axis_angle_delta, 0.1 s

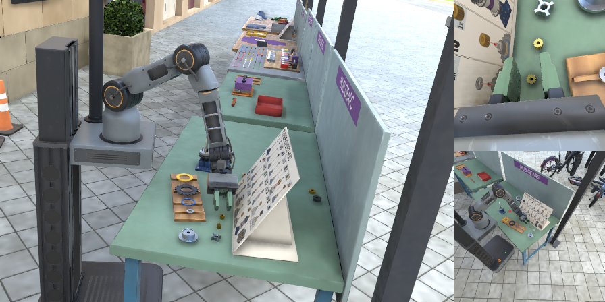R 419 -347 901, 3 -82 -58, -100 -5 1, 28. Base. Camera 227 -1645 1617, 13 92 -37, 99 -9 11

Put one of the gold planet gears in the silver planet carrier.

position: 0.0 -0.1 -0.2; rotation: 0.47 0.05 0.88 0.4
base: 0.0 0.0 0.0
